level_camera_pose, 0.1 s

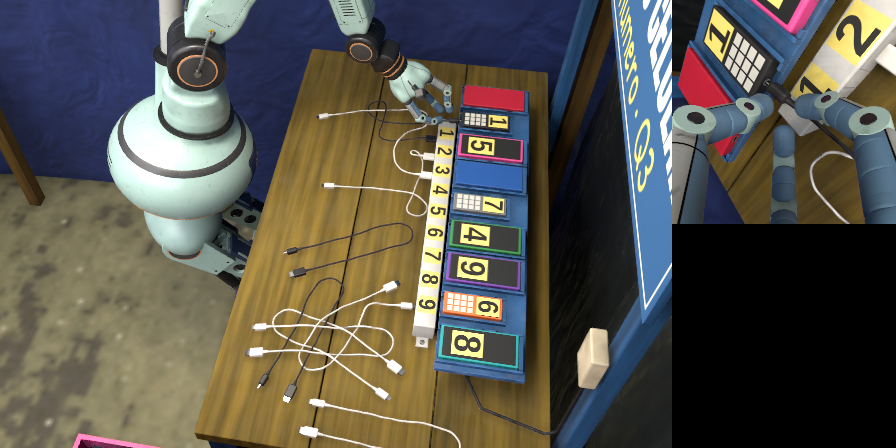R 224 1136 1219, 69 71 -11, -70 70 12, 19, tips 0 -18 147, 15 9 147, -16 9 147. Base. Camera 1232, -1 78 62, 100 1 0
R556784555569571489430570512019t500500500i500500500m500500500 B500500500

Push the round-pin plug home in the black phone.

R558786554570571489430570511020i501500501m501500500
